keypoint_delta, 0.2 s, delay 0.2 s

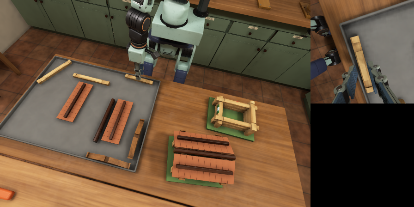R -33 606 513, 0 100 0, -27 0 -96, 26. Base. Camera 671, 7 87 49, 100 -8 0

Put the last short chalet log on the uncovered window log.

R500507500500500499500500499
